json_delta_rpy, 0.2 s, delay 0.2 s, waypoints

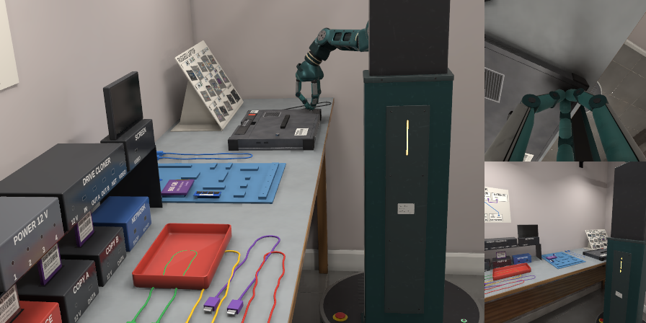R 331 293 59, -1 -1 -100, -10 -99 1, 1, tips 0 -9 152, 8 4 152, -8 4 153. Base. Camera -1911 156 602, 93 17 -31, 16 -99 -6

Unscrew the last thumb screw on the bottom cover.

{"arm": {"position": {"x": -0.3, "y": -0.2, "z": -3.0}, "rotation": {"roll": 0.1, "pitch": -0.8, "yaw": -27.0}, "grip": 0.00, "thumb": {"thumb_x": 0.0, "thumb_y": 1.4, "thumb_z": -0.5}, "index": {"index_x": -1.8, "index_y": -0.7, "index_z": -1.0}, "middle": {"middle_x": 1.7, "middle_y": -0.6, "middle_z": -0.8}}, "base": {"forward": -0.2, "left": 0.0, "turn_left": 0.0}}
